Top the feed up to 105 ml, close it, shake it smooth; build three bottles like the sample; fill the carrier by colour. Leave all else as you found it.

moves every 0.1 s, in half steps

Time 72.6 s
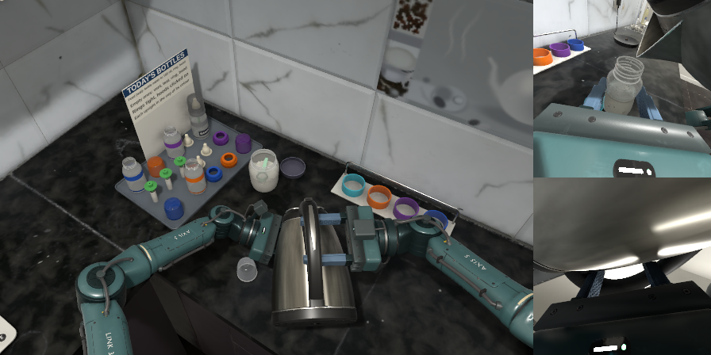C550 R512668354400500498502511401066e599650289 L520723378594526478477500403050e419686338

R500494500496500501540
R500494497498502501540
R500494497498502501540
R500494497498500501540
R500502487506498501540
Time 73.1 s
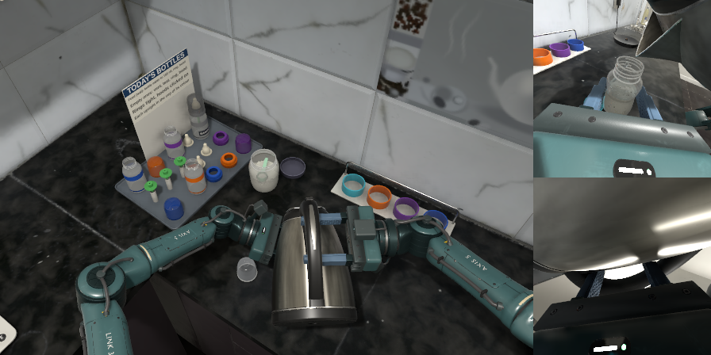C550 R512668354400500498502512401066e599650289 L520723378594526478477500403050e419686338

R499512473516500500540e516500488
R502510473514500502540e516498488
R502500486504500502540
R500494497498500501540
R499496498497500500540
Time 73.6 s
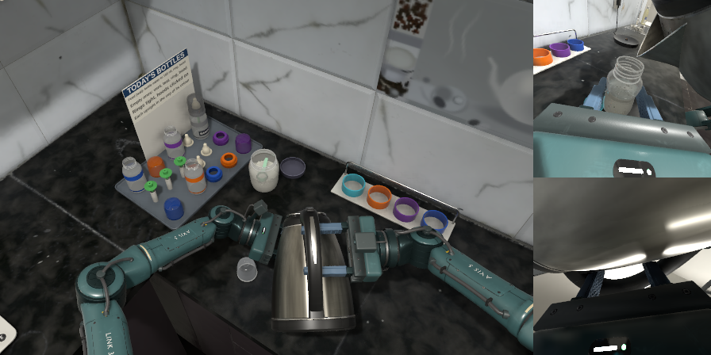C550 R512671350400500498502521402066e602650287 L520723378594526478477500403050e419686338

R499494498497500500540
R500494497498498501540
R500494497498500501540
R499494498497500500540
R499492498497500502540
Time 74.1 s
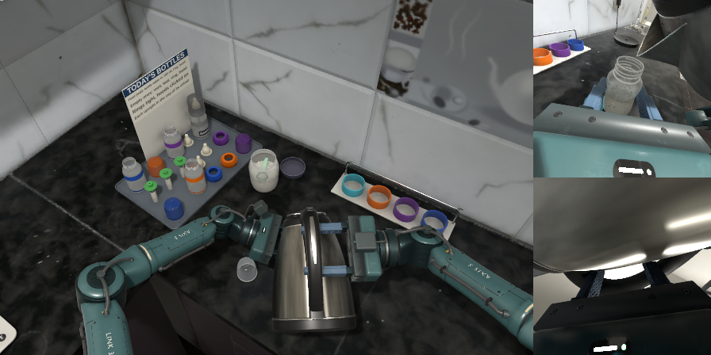C550 R512671350400500498502521402066e601650287 L520723378594526478477500403050e419686338

R499494498497500502540
R500496497498500501540
R500494497497500500540
R500494497497500500540
R499494498498500501540
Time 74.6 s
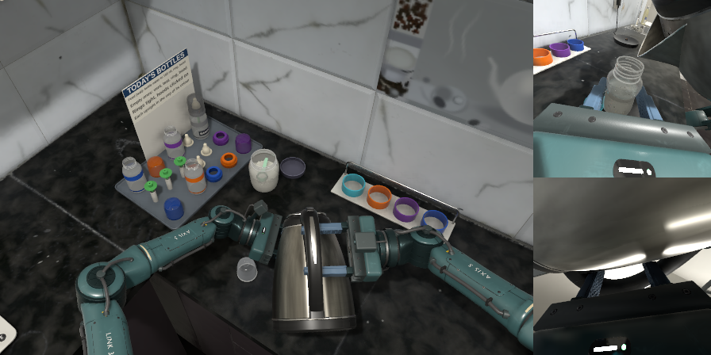C550 R512671350400500498502521402066e602650287 L520723378594526478477500403050e419686338

R499494498498500501540
R500494500498500501540
R500494497498500501540
R500494497498500501540
R500494497497500502540
